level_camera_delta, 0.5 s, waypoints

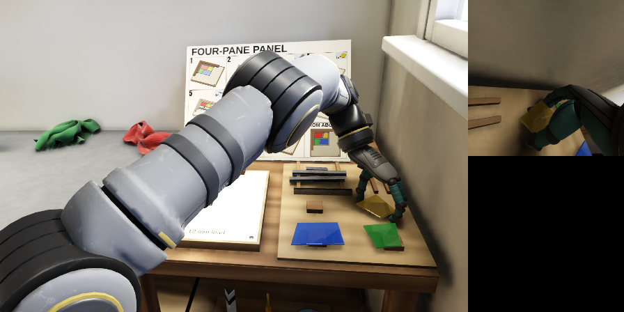R 241 388 549, 0 100 0, 51 0 -86, 65, tips 13 0 105, 20 78 105, 5 78 105. Base. Camera 1269, -3 44 90, 100 7 0

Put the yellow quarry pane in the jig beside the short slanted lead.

R500500500500500500485t500505500i500491500m500491500
